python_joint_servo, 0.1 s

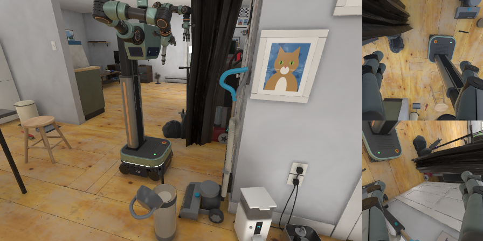R joints -6 107 98 -26 88 100, 386 -358 1167, -17 73 -66, 18 69 71, 126, tips 0 -75 146, 12 74 147, -12 74 147. L joints 19 146 126 -32 79 -71, 314 326 1263, 0 0 -100, 0 -100 0, 126, tips 0 75 145, 12 -74 147, -12 -74 147. Torso joints 723. Camera 769 -1419 1195, -25 89 -38, 96 28 1
right.servo_j([-0.105, 1.866, 1.718, -0.453, 1.539, 1.740])
right.gripper.move(0.126)
right.move_thumb(0.000, -0.075, 0.146)
right.move_index(0.012, 0.074, 0.147)
right.move_middle(-0.012, 0.074, 0.147)
left.servo_j([0.337, 2.553, 2.197, -0.563, 1.377, -1.233])
left.gripper.move(0.126)
left.move_thumb(0.000, 0.075, 0.145)
left.move_index(0.012, -0.074, 0.147)
left.move_middle(-0.012, -0.074, 0.147)
torso.move(0.723)

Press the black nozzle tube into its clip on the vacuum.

right.servo_j([-0.214, 1.709, 1.682, -0.416, 1.497, 1.750])
left.servo_j([0.338, 2.552, 2.198, -0.564, 1.379, -1.232])
